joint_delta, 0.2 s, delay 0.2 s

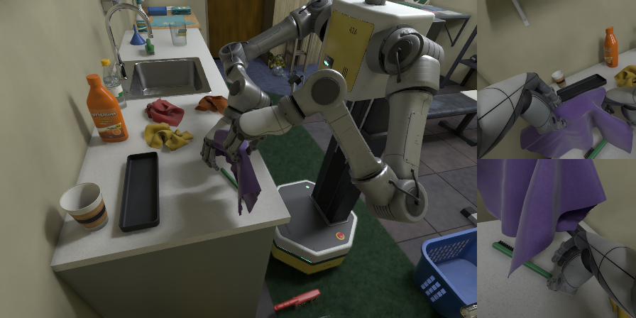R joints 67 16 -77 99 31 -74 81, 596 168 961, -3 10 -99, 94 34 0, 35, tips 14 25 134, 25 76 135, 7 76 135, -12 77 131. L joints 22 44 -1 135 42 -92 45, 585 313 1128, 21 -23 -95, -98 -3 -21, 19, tips 14 -25 136, 25 -61 136, 6 -61 135, -12 -61 132. Torso joints 791. Base. Camera 727 755 1505, -23 -72 -66, -96 28 3

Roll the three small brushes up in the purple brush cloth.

R496489495489492502503499t500501500i500500500m500500500r500500500 L500500500500500500500485t503479495i498511496m499503498r500503499
